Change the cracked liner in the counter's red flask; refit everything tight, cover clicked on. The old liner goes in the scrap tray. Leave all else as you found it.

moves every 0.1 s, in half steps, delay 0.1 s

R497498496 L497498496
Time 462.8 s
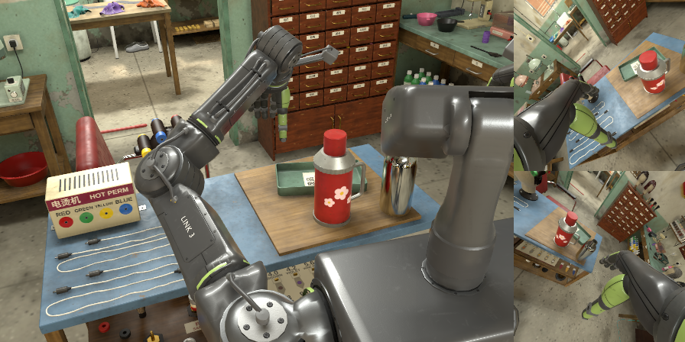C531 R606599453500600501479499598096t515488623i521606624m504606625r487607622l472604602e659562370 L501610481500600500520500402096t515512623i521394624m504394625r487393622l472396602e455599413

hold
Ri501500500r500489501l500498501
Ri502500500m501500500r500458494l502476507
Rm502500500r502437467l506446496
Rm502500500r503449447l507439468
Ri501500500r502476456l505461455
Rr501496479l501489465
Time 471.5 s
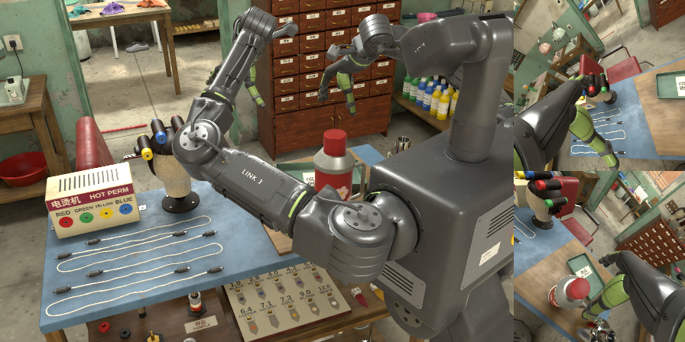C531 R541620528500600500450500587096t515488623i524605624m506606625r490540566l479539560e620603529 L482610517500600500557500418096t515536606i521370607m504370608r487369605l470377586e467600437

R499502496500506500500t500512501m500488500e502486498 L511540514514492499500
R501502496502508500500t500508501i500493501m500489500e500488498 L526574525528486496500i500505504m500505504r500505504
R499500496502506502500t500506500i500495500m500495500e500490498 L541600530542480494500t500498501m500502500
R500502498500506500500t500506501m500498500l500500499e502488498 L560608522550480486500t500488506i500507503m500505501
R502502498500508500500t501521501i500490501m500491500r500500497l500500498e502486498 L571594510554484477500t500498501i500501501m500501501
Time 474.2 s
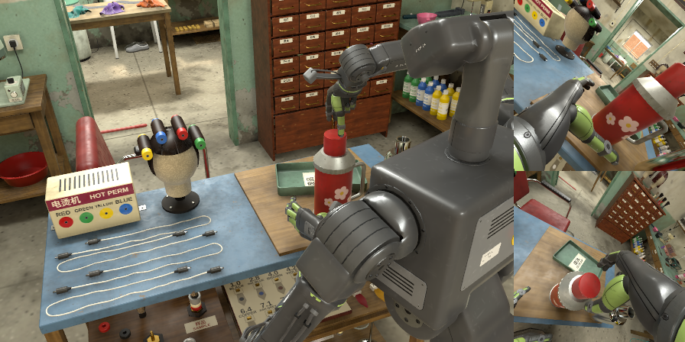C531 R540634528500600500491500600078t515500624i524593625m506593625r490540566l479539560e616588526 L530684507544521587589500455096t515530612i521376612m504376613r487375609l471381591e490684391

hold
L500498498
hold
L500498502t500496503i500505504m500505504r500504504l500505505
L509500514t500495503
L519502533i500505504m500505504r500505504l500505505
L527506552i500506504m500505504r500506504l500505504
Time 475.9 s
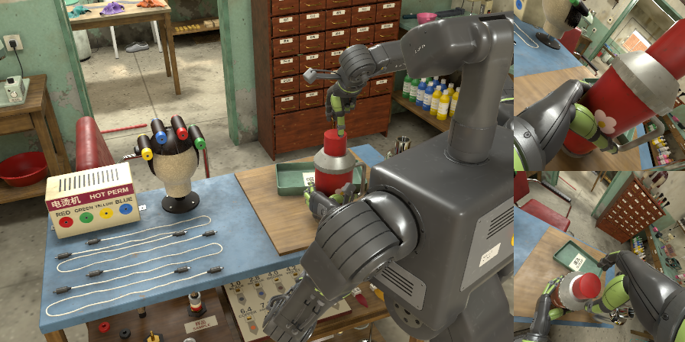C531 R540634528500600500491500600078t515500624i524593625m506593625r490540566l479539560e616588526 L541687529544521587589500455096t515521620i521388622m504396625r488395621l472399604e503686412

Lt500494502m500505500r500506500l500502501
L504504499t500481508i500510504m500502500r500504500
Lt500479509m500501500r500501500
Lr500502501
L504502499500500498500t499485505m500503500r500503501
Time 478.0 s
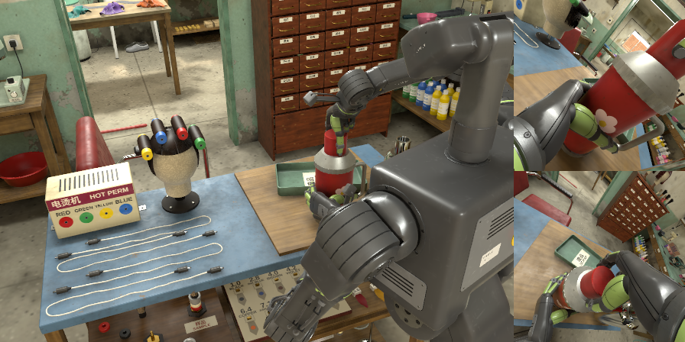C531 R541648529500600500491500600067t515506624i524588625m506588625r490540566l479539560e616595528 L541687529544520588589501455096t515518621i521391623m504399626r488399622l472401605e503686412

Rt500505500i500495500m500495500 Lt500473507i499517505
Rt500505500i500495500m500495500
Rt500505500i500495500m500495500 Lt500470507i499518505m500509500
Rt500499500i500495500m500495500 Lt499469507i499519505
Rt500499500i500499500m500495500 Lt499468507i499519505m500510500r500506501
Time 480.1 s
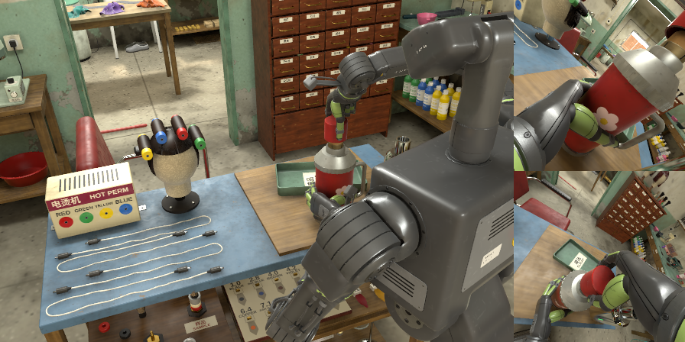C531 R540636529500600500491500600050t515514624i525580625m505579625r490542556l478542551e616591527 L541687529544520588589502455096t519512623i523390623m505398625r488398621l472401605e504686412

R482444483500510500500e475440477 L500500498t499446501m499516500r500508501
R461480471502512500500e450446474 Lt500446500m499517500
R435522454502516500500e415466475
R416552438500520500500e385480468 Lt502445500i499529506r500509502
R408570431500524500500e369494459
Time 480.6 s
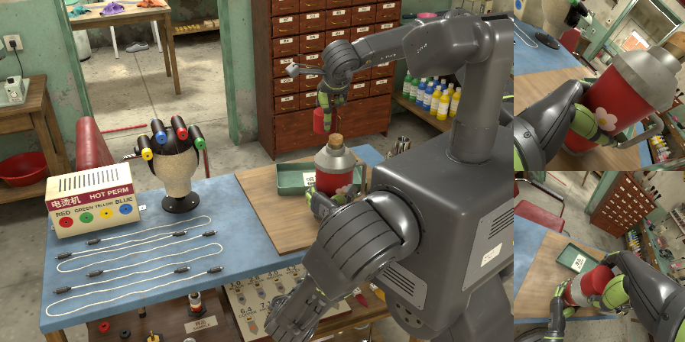C531 R530631521500600500504500600050t515514624i525580625m505579625r490543555l478542551e605578521 L542687529544520588589501455096t518511623i521393623m505397625r488397621l472401605e503686412

R409570433502524500500e370514455
R413572434500522500500i496473494 Li499532506l499501501
R420574439500522500500
R449590459500522502500e419590482
R475610479500520502500e451628508 Lt503445500l500502501
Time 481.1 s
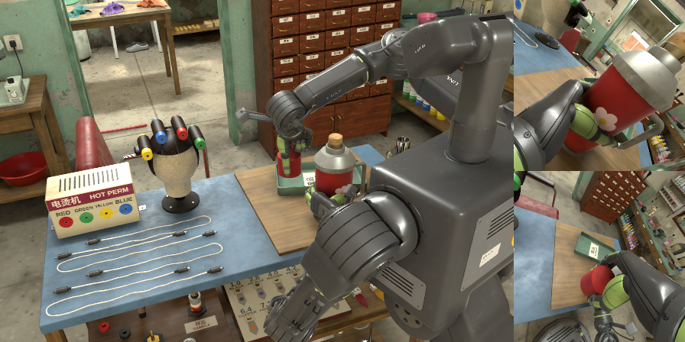C531 R507652505501600501525499597050t515514624i524580625m505579625r490543555l478542551e571584508 L541687529544520588589501455096t518511623i522392623m505397625r488397622l471401605e503686412

R495626495500520502500e473652516
R502628500500522502500e484650503 Le500498498
R504626499500522500500e492628491
R504616497502520500500e494608481
R504582497502514502500
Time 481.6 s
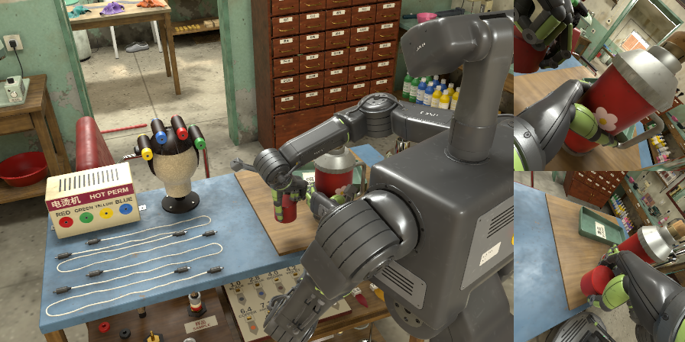C531 R505686503501600500545500590050t515514624i524580625m505579625r490543555l478542551e563620509 L541687529544520588589502455096t518511623i522392623m505397625r488397622l471401605e503685412

R502550498500508502500
R500520500500504500500
hold
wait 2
Li500529506r499509502
hold
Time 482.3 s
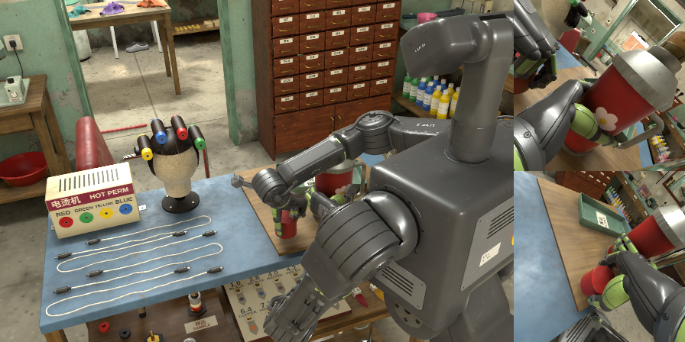C531 R505696503500600500550499587050t515514624i524580625m505579625r490543555l478542551e562630506 L541687529544520588589502455096t518511623i522391623m505397625r488397622l471401605e503686412

hold
R502496502
L502500500
R502498500 Lt503446500i499532506r499508501l499501500
hold
R502502498
R502516498e505522497
R502532500500500502500e505540493
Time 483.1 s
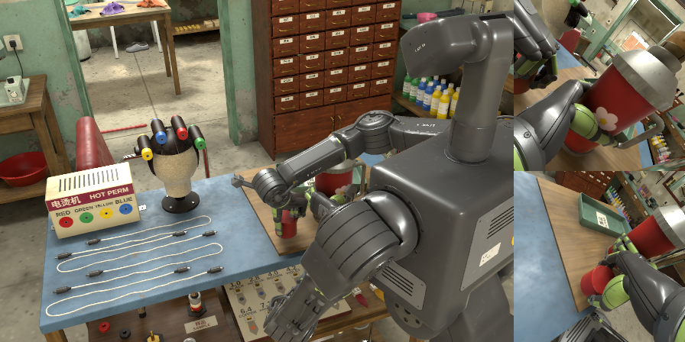C531 R505696504500600500550499587050t515514624i524580625m505579625r490543555l478542551e562630506 L541687529543521588589502455096t519512623i522393623m505397625r487397622l471402606e503686412

R502538500e504536491 Li499529506r500508501l499499500
R500532500
R500516500
hold
hold
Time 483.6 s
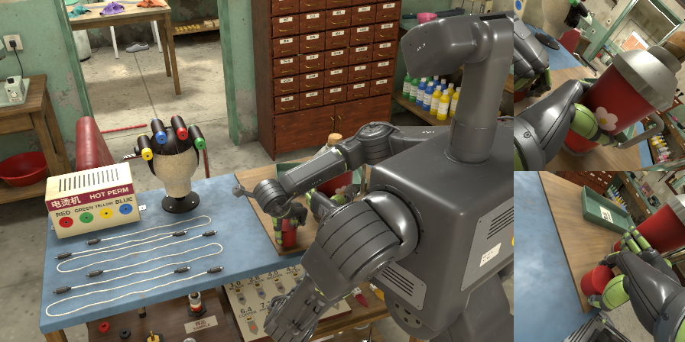C531 R505703504499600500550500587050t515514624i524580625m505579625r490543555l478542551e562637504 L541687529544520588589502455096t519511623i522390622m505397625r488397621l471401605e503686412

Rt502538490i497478496m501481495 Li499533507r499509502l499501501
Rt500514498i499493499m501493499
Rt500499500i500501500m500501500
Rt500497500i500503500m499503500
Rt500496500i500505500m499505500
Rt500485499i500516500m500516500r500498504l500499504
Rt500488499i500512500m501512500l500499503
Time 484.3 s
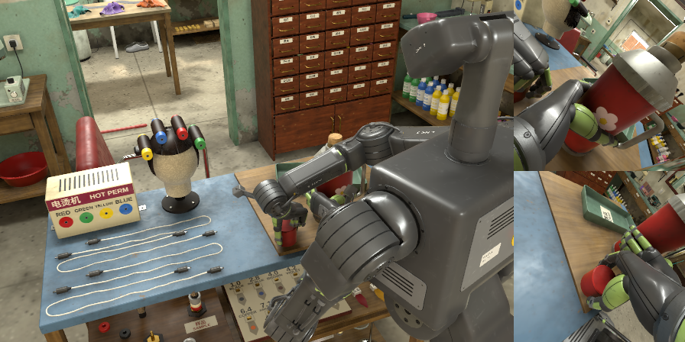C531 R505704504500600500550500587058t515510624i524583625m504582625r490543555l478542551e563637504 L541687529544520588589502455096t519511623i522390622m505397625r487397622l470401605e504686412

Rt500494500i500504500m502505500r500498507l501498506
R502496500i500497500l500500503
R502478500t500503501l500500503
R502454500t500502500r500500504l500500502 Li499534507r499508501l501501500
R502426498500502500500r500500503
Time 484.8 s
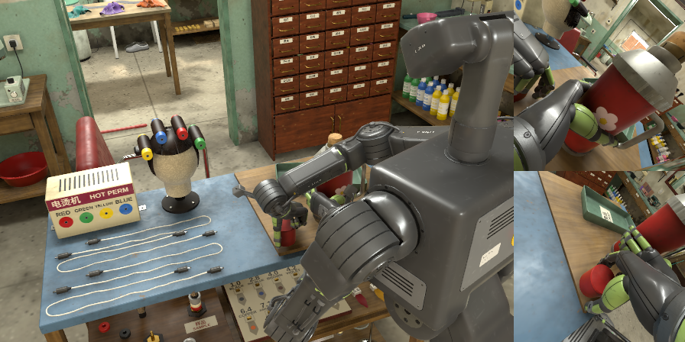C531 R505702504500600501550500587076t515501624i524592626m506592626r490541563l478540556e563636504 L541687529544520588589502455096t519511623i522390622m505397625r487397622l470401605e504686412

R502404498500506500500
R502388500498510500500l501500501e495430513 Ll500495497
R502376500498514500500e489394508
R502370502500514498500e489376498
R507368505500514498500l500499501e498376492 Lt503447501r500509502l501497499
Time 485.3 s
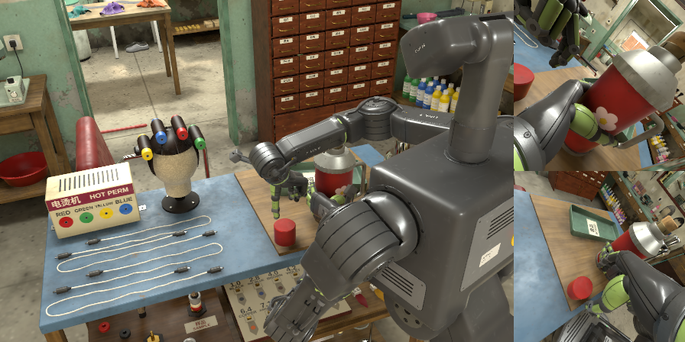C531 R505676504499600500556501583075t515502624i524592626m506592626r490541566l479540559e562619508 L541687529544520588589502455096t519511623i522390622m505397625r487397621l471398603e503686412

R521376514500514500500e518382496
R540384525500514500500e537390503
R561396540500514500500e561388508 Lr499508501l500502501
R578416553500514500500e575392507
R593434565500514500500e587400505
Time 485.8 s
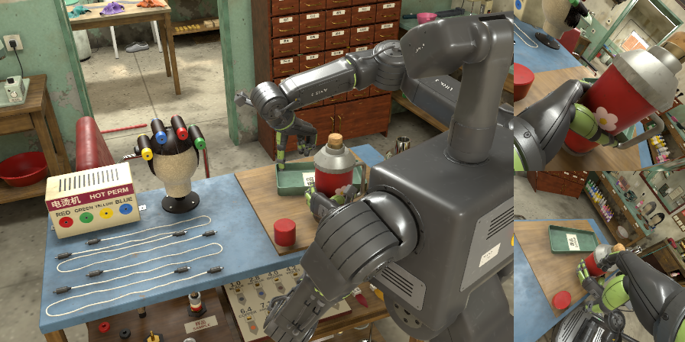C531 R513644509499600501566500575075t515502624i524592626m506592626r490541566l478539560e569587508 L541687529544520588589502455096t519512623i523390622m505397625r488397622l472395602e504686412

R597454566498514498500e590432512
R592474561498514498500e583458516 Lm498517501r499509502l500499499
R581490555500512500500e570472512
R554508536500508500500e543490510
R528518517502506498500
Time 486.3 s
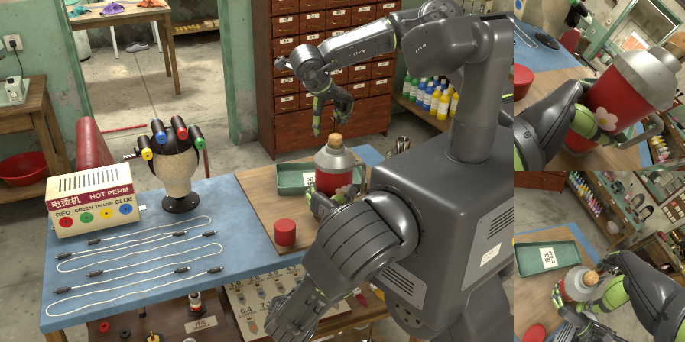C531 R537634526499600500575501566075t515502624i524592626m506592626r490541566l478539560e592569511 L541687529544520588589502455096t519512623i522390622m504397626r487397622l472396602e503686412

R507514505 L500500498m499517500r500508501l500499500
hold
R499498496500500500500
Ll500502501
R502500498t500507500i500495500m500494500
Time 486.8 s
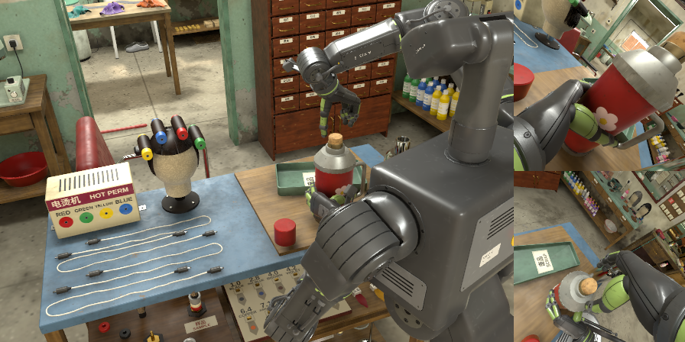C531 R541637529500600500577500564075t515502624i524592626m506592626r490541566l478539560e595569512 L541687529544520588589502455096t519512623i522390622m505397626r488397622l472395602e503686412

R500516498t500512500i500489500m500488500
R498534498t500511500i500489500
R497538496t500505500i500496500m500495500 Ll500499499
R499530496t500499500
R500514498t501510499i500495499m500494498r500500499l501500499
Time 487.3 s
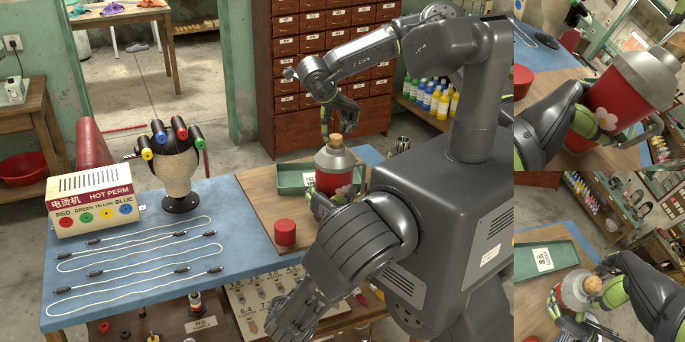C531 R540643529500600500577500564053t515513624i524581626m506581626r490541566l478539560e593572514 L541687529544520588589502455096t519512623i522390622m505397626r488397622l472397602e503686412

R502504498t500502500i500497500m500499500r500499500l501500500
Rt501514498i499493499m500493498r500500499l500501499
Rt499497500i500501500m500502500r500500501l500500501
Rm500502500
R500498498m500504501
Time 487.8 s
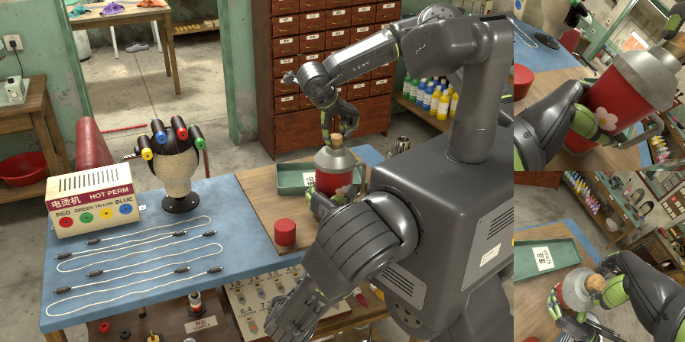C531 R541645529500600500577500564039t516521623i523576625m506576624r490540565l479539559e593573514 L541687529544520588589502455096t519512623i522390622m505397626r488397622l472396602e503686412

hold
R497498496
hold
hold
hold
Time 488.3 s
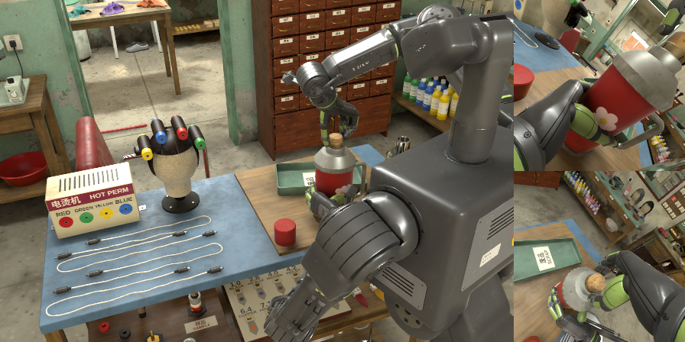C531 R540645529500600500577500564049t515515624i524579625m506579625r490540566l479539560e593573514 L541687529544520588589502455096t519512623i522390622m505397626r488397622l472396602e503686412

Rt500505500i500495500m500495500
hold
Ri500495500m500495500
Rt500504500i500495500m500495500
Ri500495500m500495500
Rt500503500i500496500m500495500
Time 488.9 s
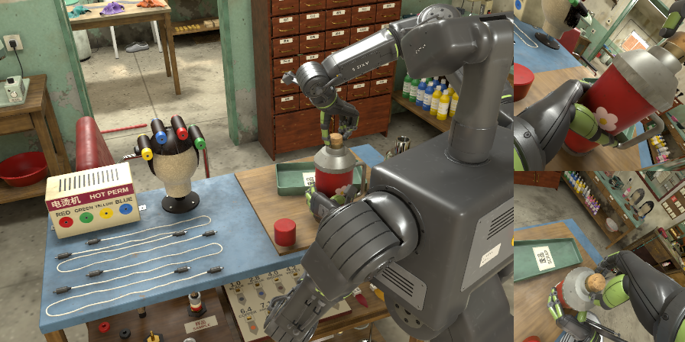C531 R540645529500600500577500564038t515520624i524573625m506573625r490540566l479539560e593573514 L541687529544520588589502455096t519512623i522390622m505397626r488397622l472396602e503686412

Rt500503500i500495500m500495500
Rt500503500i500495500m500495500
Rt501507499i500497499m500496499r500500499l500500499
Rt502526492i498489496m499489495r500500497l500500498
Rt505542483i497481493m499481491l501500497 Lt504447501i499535507r499508501
Rt505545479i497478492m499479490r500500497
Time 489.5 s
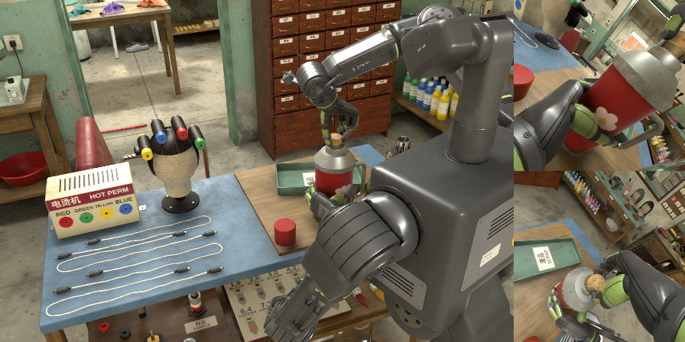C531 R540645529500600500577500564030t515523624i524568625m506568625r490540565l479539559e593573514 L541687529544520588589502455096t519512623i522390622m505397626r488397622l472396602e503686412

R502496498t506545479i497476492m500477489r500500497l501501497 L500504498
R502492498m500476489r500500497 L502508498
R502488498m499476489r500500497l500500498 L502512498
R500486498i497476491r500500497l500500498 L500516498
R500484498 L500518498
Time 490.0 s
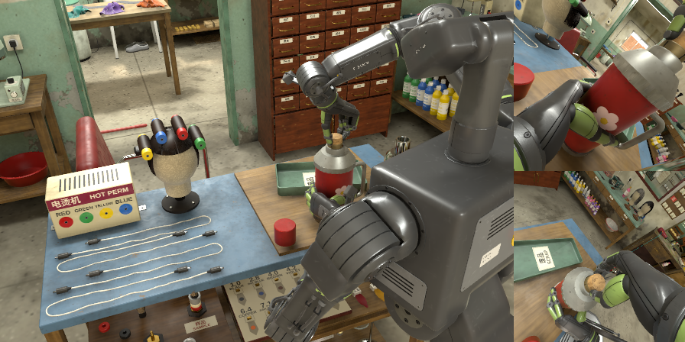C531 R540645529500600500577500564028t515525624i524568625m508568625r490540561l479540555e593573514 L541688529544520588589502455096t521512623i524390622m505398626r488398621l472396602e504686412

R500482498r500501497l500501498 Lt500447501r499508501
R500484500 L500510498
R500482500 L500502498
Rt506544478r499501499l500501499 L500498498t498447501r500509501
hold
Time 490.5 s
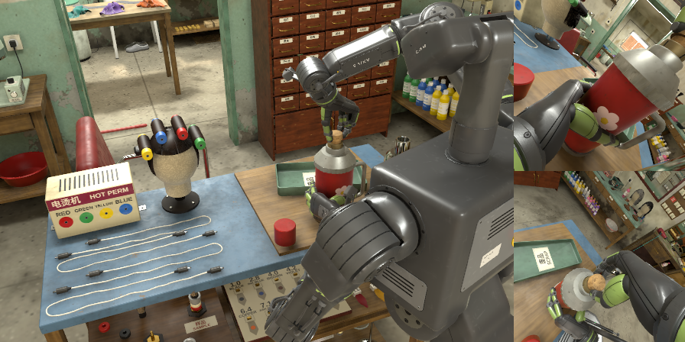C531 R540642529500600500577500564027t515525624i524568625m505567625r490541557l479540552e593572514 L541688529544520588589502455096t521512623i524390622m505398626r487398621l472396602e504686412

hold
R501478496t505541481i497477492m500479490r500501499l500501499
R504462497t505537484i497479493m500481491
R518450500500506500500t504534486i497481493m500482492r500501499
R541458502500512498500t504532488i497482494m501484493
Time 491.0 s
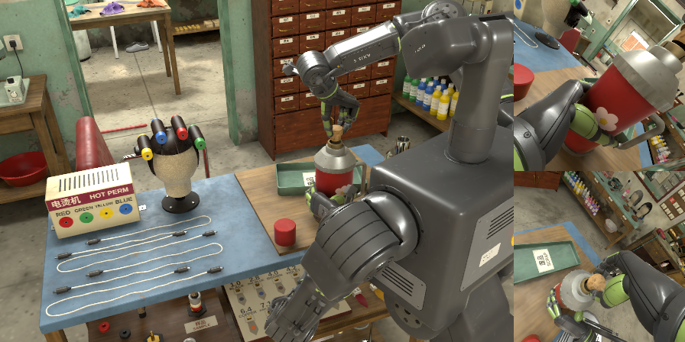C531 R540637529499600500577500564027t515525624i524568625m505567625r490542556l478542551e594570513 L541687529544520588589501455096t519512623i523390622m505398626r487398621l472396602e504686412

R577476505500518500500t503531489i498483495m501485494e562482506
R608492510500522500500t503530489i498484495e592488510
R627498511498524500500t503529490m500486494e608498510
R629500510498524498500
R620498510500524498500t503528491i497485496
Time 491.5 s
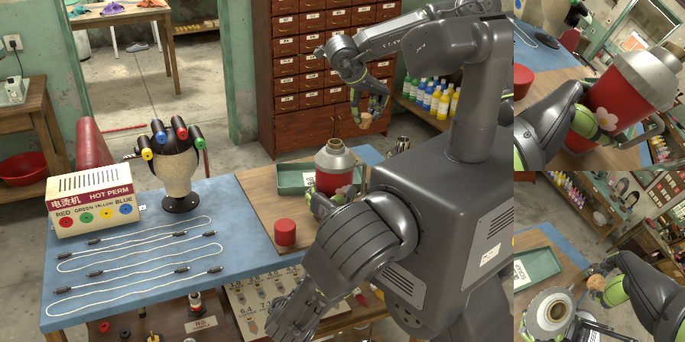C531 R563632531499600500586501550028t515525624i524568625m506567625r490543556l478542551e615566514 L541687529544520588589501455096t519512623i523390622m505398626r487398621l472396602e504686412

R606502509500522498500m499486495
R573510506500516498500
R537516501500510498500
R512510500
hold
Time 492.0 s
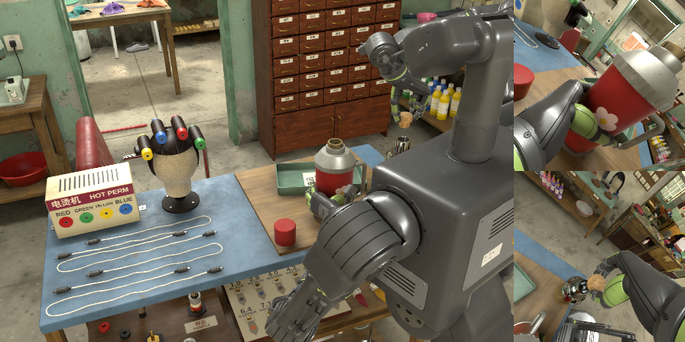C531 R587634534499600499594501535028t515524624i523568625m505567625r490543556l478542551e636571515 L541687529544520588589501455096t519512623i523390622m505398626r487398621l472396602e504686412

Li497535506r502510502
hold
R499502496
R499514496502500500500
R499528496e495504505
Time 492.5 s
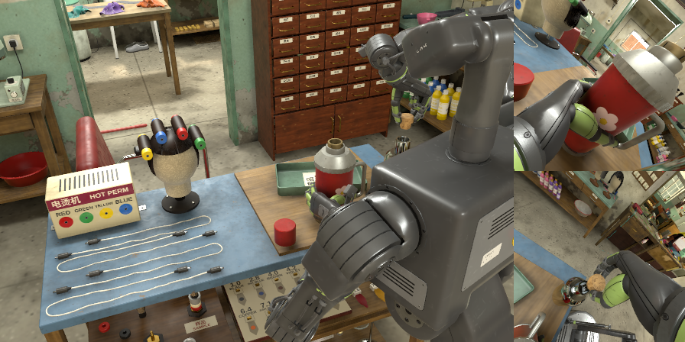C531 R587635534500600499594500535028t515524624i523568625m505567625r490543556l478542551e636572515 L541687529544520588589501455096t519512623i522393623m505398626r488398621l472396602e504686412

R499536496e493508507
R499538496e494512509
R499532496
R499520496
R499508496
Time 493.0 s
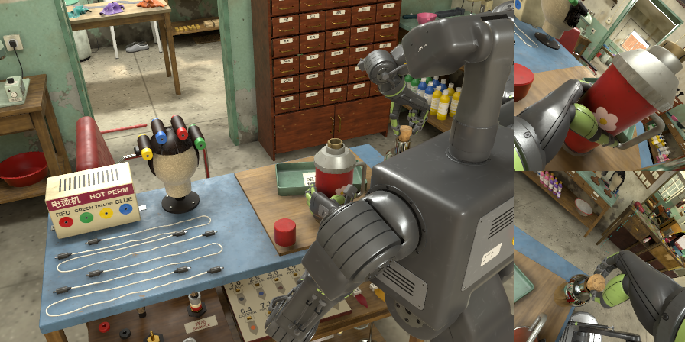C531 R587644534500600500594500535028t514524624i523568625m505567625r490543556l478542551e634574517 L541687529544521588589502455096t519512623i522393623m505398626r488398622l472396602e504686412

hold
Li498530505r501509502
hold
Rt502521494i499489497m501490496
Rt501507499i500496499m500497499
Rt500499500i500501500m500501500
Rt500497500i499503500m499503500
R500504498t500496500i499505500m500505500
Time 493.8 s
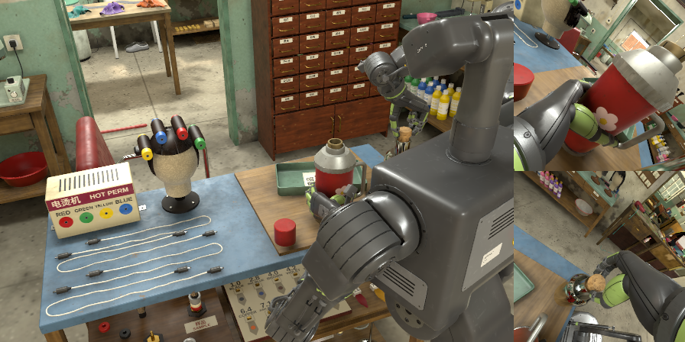C531 R587645533500600500594500535030t515523624i524569625m505568625r490543556l478542551e634574517 L541687529544521588589502455096t519512623i522393623m505398626r488397622l472396602e504686412

Rt500492500i500510500m500510500r500500503l501498502
Ri500507500m501508500r500499504l500499503
Rt500496500r500498507l501498506
Rm501501500r500499504l500499503
Rt500501500r500501504l501498503
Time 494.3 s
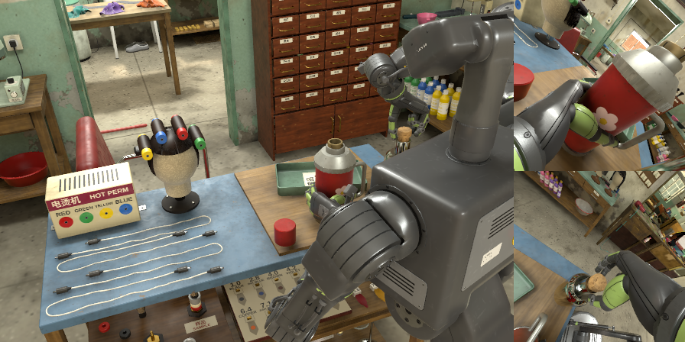C531 R587646534500600500594500535048t515515624i523578625m506578625r490541560l478540554e634575518 L541687529544521588589502455096t519512623i522393623m505398626r488397622l472396602e504686412

R500494498r500500502l501499503
R500480498r500500502
R500466498
R499464496r500499501
R499468496r500499501l500500501
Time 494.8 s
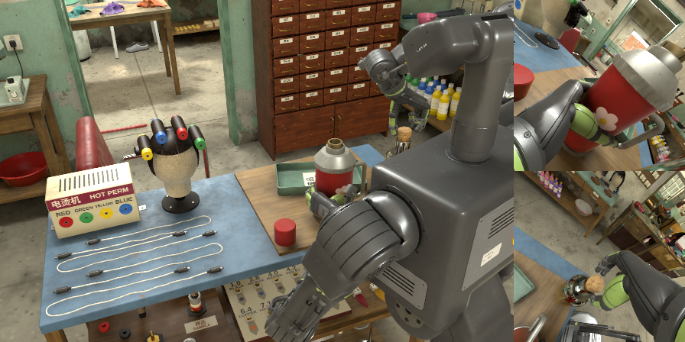C531 R587642534500600500594500535047t515516624i523578625m506578625r490541565l479539559e635573517 L541687529544521588589502455096t519512623i522393623m505398626r488397622l472396602e504686412

R500480498
R498492498r500500501
hold
R499498496
Rt500506500i500494500m500494500
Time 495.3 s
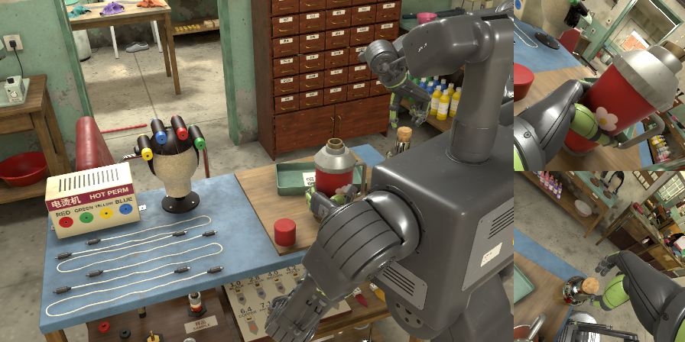C531 R587638534500600500594500535047t515516624i523578625m506578625r490540566l479539560e635572516 L541687529544521588589502455096t519512623i522393623m505398626r488397622l472396602e504686412

Rt500512500i500488500m500488500
Rt500512500i500488500m500488500
Rt500511500i500487500m500488500
Rt500509500i500494500m500495500
Rt500503500i500494500m500495500
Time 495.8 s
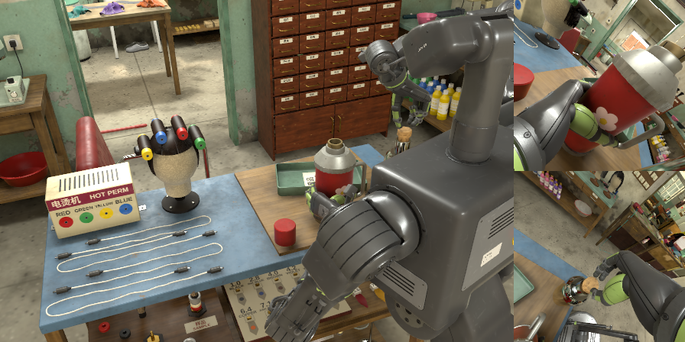C531 R587638533500600500594500535019t515529624i523563626m506563625r490541566l479539560e635572516 L541687529544521588589502455096t519512623i522393623m505398626r488397622l472396602e504686412

Rt500503500m500497500
Rt501504499i500496499m500497499
R500500498t502516495i499491497m499492497r500500497l500501498
R498508498t500501500i500501500m500499500r500499500l500501500
R497518496m500501501r500500501
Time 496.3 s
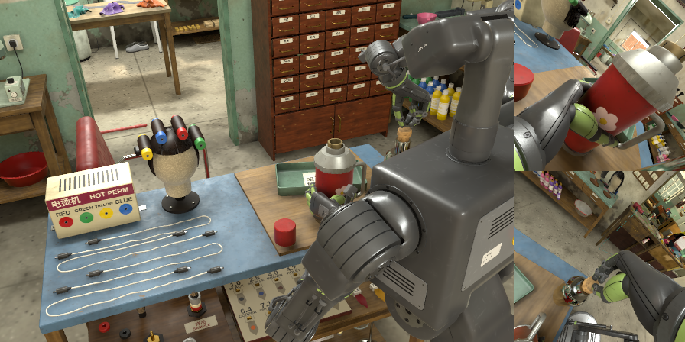C531 R587638534500600500594500535000t516541622i523555624m506556624r490541565l479539559e635572516 L541687529544521588589502455096t519512623i522393623m505398626r488397622l472396602e504686412

R497522496
R500524498
R500532498t500496501i501503501m500502501
R500536498t500495501m500503501
R500536498t500494502i501504501e491506506
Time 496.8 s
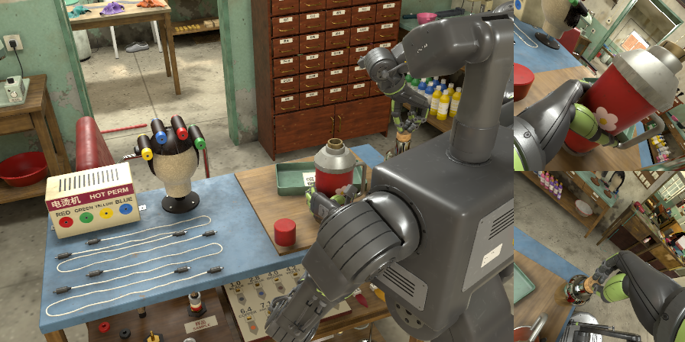C531 R587643534500600501594500535004t515538623i523557625m506557624r490540566l479540560e634574517 L541687529544521588589502455096t519512623i522393623m505398626r488397622l472396602e504686412

R500532498t500493502
Ri501505502m501503502
Rt500491503m501503502 L500502500
R502532500t500499501i500502501m500500501r500500499
Rt501507498i500498499m500497499r500500497l500500498
Rt501510497i499496499m499495498l501500497 Lt502448501i499529506
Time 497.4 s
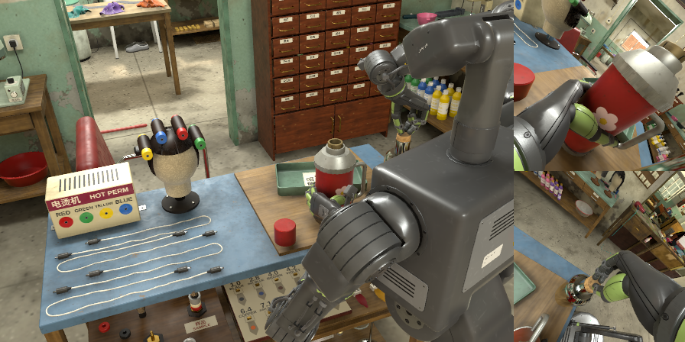C531 R587643533499600502594500535004t515539623i523558625m506558624r490540566l479540560e634574517 L541687529544520588589502455096t519512623i522393623m505397626r488397622l472396602e504686412

Rt501507498i500497499m500496499r500500497
Rt500503499m500499500r500500497l501501497
Rt500498501i500502501m500501501r500500497 Li498534506m498517500r501508501
Rt500496502i500503502m500503502r500500497l500500498
Rt500495502r500500497l500500498
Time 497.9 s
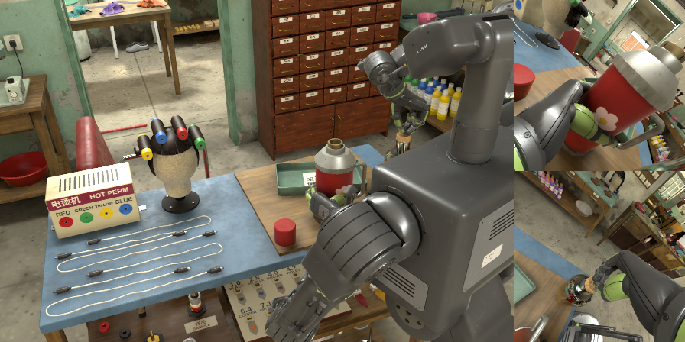C531 R587644534500600502594500535000t515545621i523554622m506554623r490540561l479540555e634574517 L541687529544520588589501455096t519512623i523392623m505398626r488397622l472396602e504686412

Ri501504502r500501498 Li498530506r501509502
R500526498t500494502m500504502r500501499
R500510498t500485504i502513504m501513504r500500501l500500501
R500488498t499468505i503526504m501526504r500500502
R500460498t499458503i503537503m501537502r500499506l500499505
R495436497t500467500i500530499m500528499
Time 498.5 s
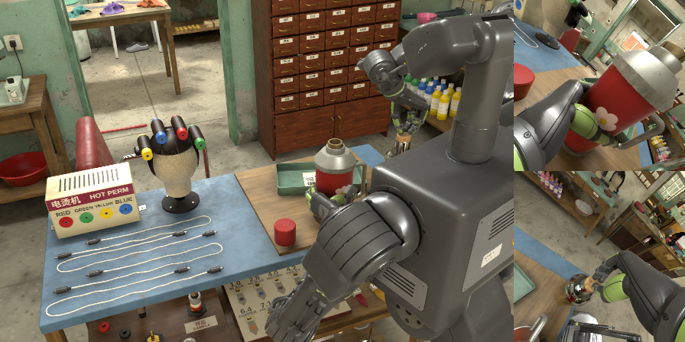C531 R587643533500600501594500535018t515532624i524564626m506565626r490541560l479540554e634574517 L541687529544520588589502455096t519512623i523390623m504398626r487398622l472396602e504686412

R474440495m500516498r500500504l500499504
R449460492i498506499
R416488489r500500501e414478499 Li498534506r501508501
R389506488
R377516487
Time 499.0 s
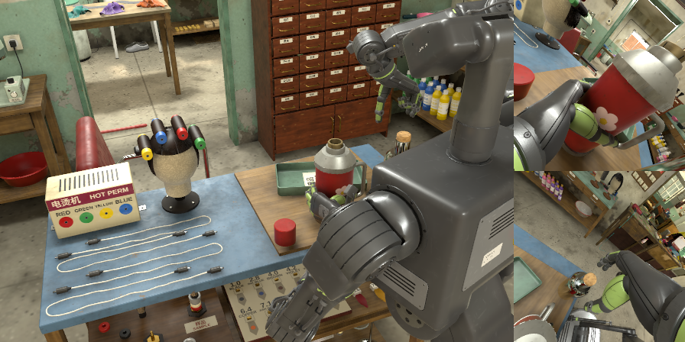C531 R576632532500600500594500535080t515499624i524594625m507594625r490540565l478539559e624568515 L541687529543520588589502455096t519512623i522391623m504398626r487397622l472396602e504686412

R377518487 Li499530506r501509501
R385518487
R401518488
R433522491502500502500e430518486
R466522495 Li498534506
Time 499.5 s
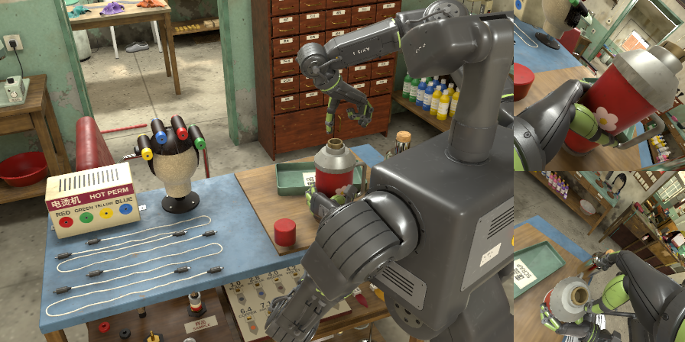C531 R545637529501600500594500535080t515499624i523594625m507594625r490540566l478539559e593571513 L541687529544520588589501455096t519512623i523390623m504398626r487398622l472396602e504686412

R489512496
R500502498
Li498530506
R502498500500500500500
hold
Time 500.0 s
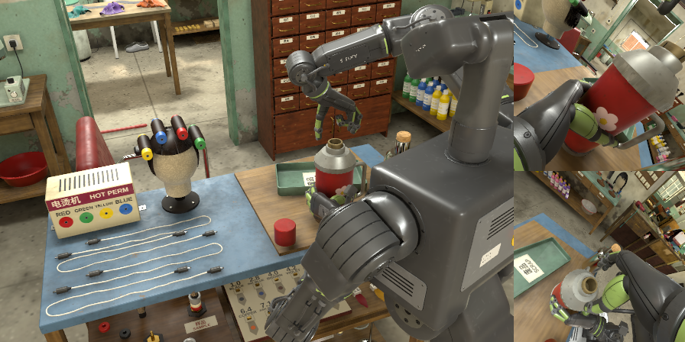C531 R540640529500600500594500534080t515499624i523594625m507594625r490540566l478539559e588573512 L541687529544520588589502455096t519512623i523392623m504398626r487398622l472396602e504686412

Rt500496500i500506499m500503500r500500501 Li498534506
Rt499484497i499518494m499513497r499500512l501499505
Rt498474490i498527487m498524491r497523541l499507530
Rt500472484i498525486m498525489r496565546l494541545 Li498530506
Rt500480485i499519487m498522487r497589523l489579524
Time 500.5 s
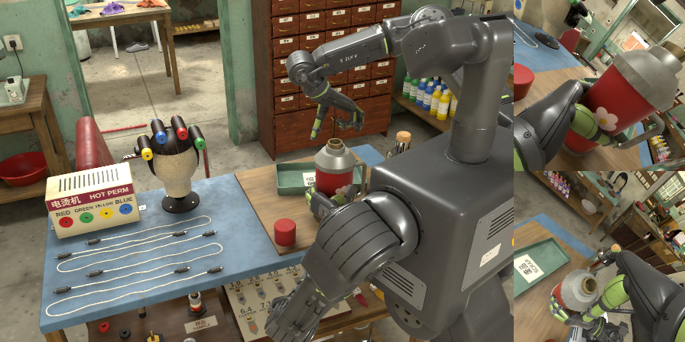C531 R540640529500600500594500534096t514478619i522616617m505612620r489548595l479539579e588573512 L541687529544520588589502455096t519512623i522393623m504398626r487398622l472396602e504686412

Rt499490491m499515491r500569498l489575497
Rl496543483 Li498534506
Rm500503498r501509494l502513489
R500500498500504500500t502504503i499494505m500493505r500494505l504499501
R500506498500524500500t502512509i499488510m500488509r500489509l503496504 Li498530506r501510502
